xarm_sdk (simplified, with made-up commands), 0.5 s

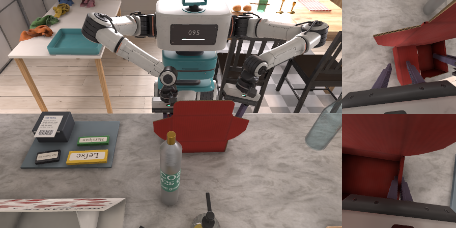R 476 -112 29, 27 0 -96, 1 -100 1, 9. L 473 117 91, 18 -26 -95, 0 -96 27, 54. Base. Camera 1107 -128 776, -71 3 -70, 2 100 2
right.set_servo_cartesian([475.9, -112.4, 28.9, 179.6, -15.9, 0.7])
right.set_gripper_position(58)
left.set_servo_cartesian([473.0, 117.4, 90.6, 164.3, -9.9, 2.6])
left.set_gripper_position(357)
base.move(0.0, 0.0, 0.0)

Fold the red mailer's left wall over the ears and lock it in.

right.set_servo_cartesian([475.3, -111.1, 24.2, 180.0, -15.0, 0.0])
right.set_gripper_position(29)
left.set_servo_cartesian([468.4, 93.6, 72.5, 172.8, -14.9, 1.8])
left.set_gripper_position(358)
